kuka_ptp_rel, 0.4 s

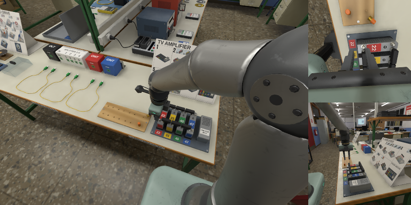R joints -36 12 8 126 -2 42 136, 320 266 127, 1 1 -100, 100 -1 1, 26. Torso joints 535. Camera 2 174 677, 56 19 -81, 33 -94 0

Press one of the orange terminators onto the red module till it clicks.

PTP_REL {A1 -8.42, A2 8.76, A3 1.63, A4 -6.98, A5 -2.94, A6 -1.63, A7 11.31}
GRIP(28.3)
